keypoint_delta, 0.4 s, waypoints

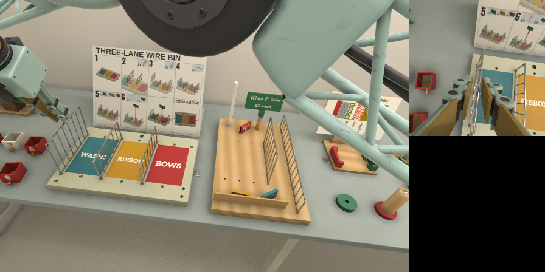R -399 442 541, 4 91 42, 99 0 -11, 18. Camera 603, 4 68 73, 100 -6 0

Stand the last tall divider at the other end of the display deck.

R570460498497501501506501500
